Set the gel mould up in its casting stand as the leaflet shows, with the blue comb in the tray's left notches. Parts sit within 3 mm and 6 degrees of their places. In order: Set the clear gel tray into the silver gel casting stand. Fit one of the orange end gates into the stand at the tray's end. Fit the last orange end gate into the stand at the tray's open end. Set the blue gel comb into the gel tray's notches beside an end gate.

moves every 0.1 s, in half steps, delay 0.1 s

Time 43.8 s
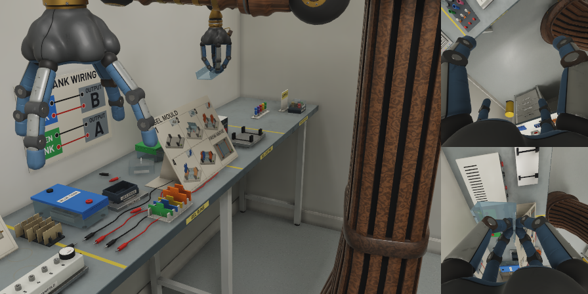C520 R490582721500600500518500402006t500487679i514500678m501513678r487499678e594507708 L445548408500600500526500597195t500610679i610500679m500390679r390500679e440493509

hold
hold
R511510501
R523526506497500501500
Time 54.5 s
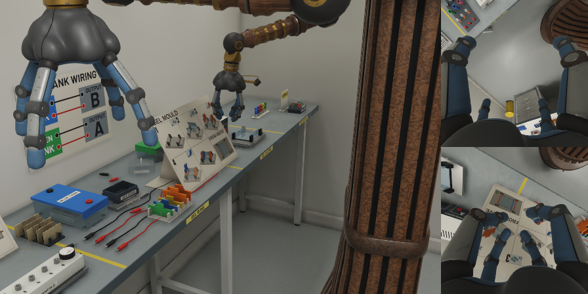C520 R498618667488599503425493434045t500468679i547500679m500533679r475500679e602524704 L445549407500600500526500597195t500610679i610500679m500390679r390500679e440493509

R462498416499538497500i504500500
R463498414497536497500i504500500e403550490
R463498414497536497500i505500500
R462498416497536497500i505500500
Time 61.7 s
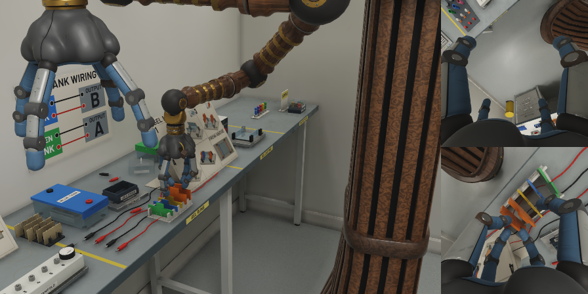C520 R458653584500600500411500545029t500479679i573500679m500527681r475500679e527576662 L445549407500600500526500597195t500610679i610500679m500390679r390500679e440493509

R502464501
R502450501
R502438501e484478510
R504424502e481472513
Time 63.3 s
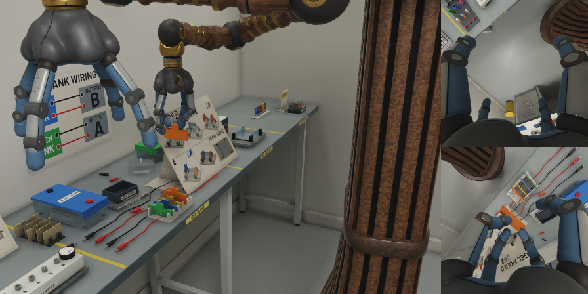C520 R458600584499600500411499546028t500479679i573500679m499527681r475500679e509541674 L445549407500600500526500597195t500610679i610500679m500390679r390500679e440493509

hold
R504478502
R504456502e485454509
R505438504e480426515
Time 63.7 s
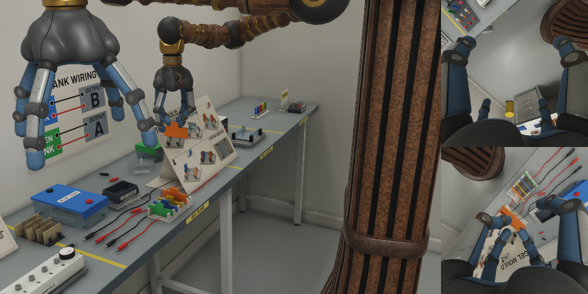C520 R459597584499600501411499545028t500479679i573500679m499527681r475500679e509540674 L445549407500600500526500597195t500610679i610500679m500390679r390500679e440493509

R507424510e486432516
R511414523e502448521
R517410539500500500500e515448529
R526420558501500503500e536422550
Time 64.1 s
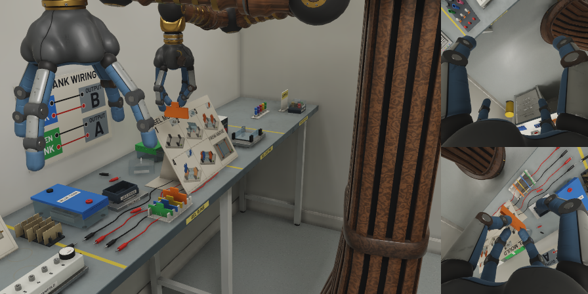C520 R460580587499600501411498546028t500479679i573500679m499527681r475500679e507526678 L445549407500600500526500597195t500610679i610500679m500390679r390500679e440493509

R534436575e556426559
R539456587e575458561
R542474594e589466561
R542488599e597452558
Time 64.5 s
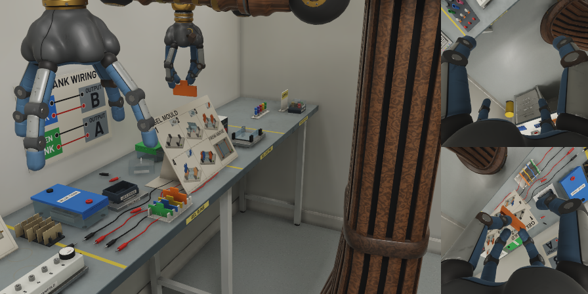C520 R467567604497600501411497545028t500479679i573500679m499527681r475500679e519512690 L445549407500600500526500597195t500610679i610500679m500390679r390500679e440493509

R541494596e603466554
R541498596502500501500e603492543
R541498596e608502539
R544500595e604508528
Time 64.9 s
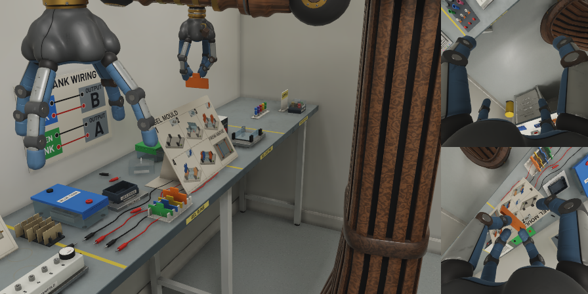C520 R476566626496600501411496545028t500479679i573500679m499527681r475500679e543506703 L445548407500600500526500597195t500610679i610500679m500390679r390500679e440493509

R542500594502502501500e603508521
R542500594e603502517
R542498594502500501500e599502510
R541496596e597504505
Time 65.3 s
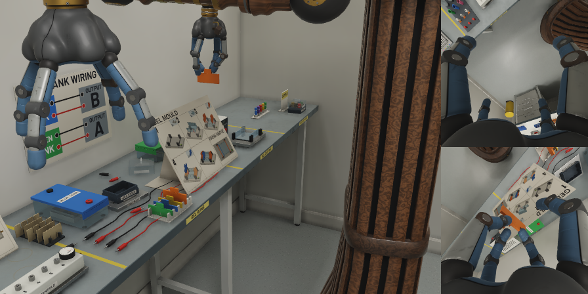C520 R485567648495600501411495546028t500479679i573500679m499527681r475500679e569507708 L445549407500600500526500597195t500610679i610500679m500390679r390500679e440493509

R542498594e590502500
R543500593e581502496
R540498594504500502500e579500492
R540496594e571502489
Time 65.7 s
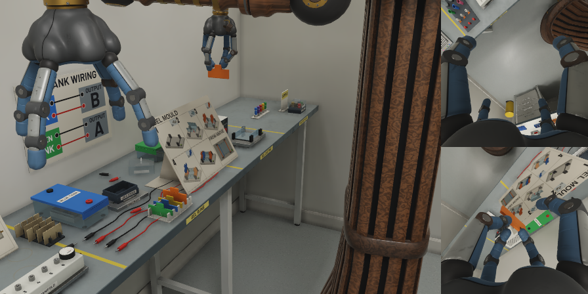C520 R494567670495600501411495545028t500479679i573500679m499527681r475500679e591508708 L445549407500600500526500597195t500610679i610500679m500390679r390500679e440494509

R542498594e563502487
R540498594502502501500e557500487
R540498594e552496487
R541498592
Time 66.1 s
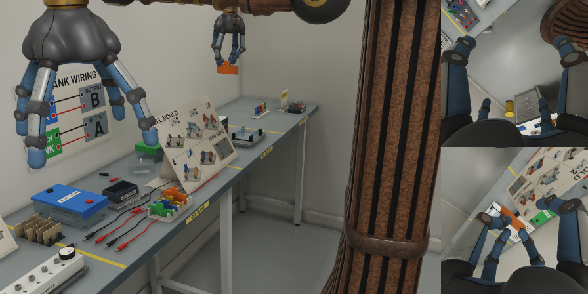C520 R503566692494600502411494546028t500479679i573500679m499527681r475500679e608509705 L445548408500600500526500597195t500610679i610500679m500390679r390500679e440493509

R541500592504500502500
R541508592e535504487
R540520589e532508488
R537538581e525520489
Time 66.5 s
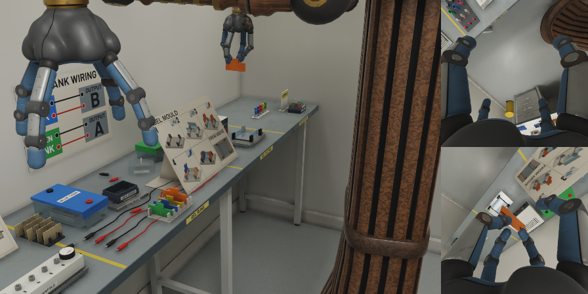C520 R512568713493600502411493546028t500479679i573500679m499527681r475500679e619510702 L445548407500600500526500597195t500610679i610500679m500390679r390500679e440493509

R531558572502500501500e513532491
R525576556e509540491
R518588537e504546491
R509598519504500502500e500552491
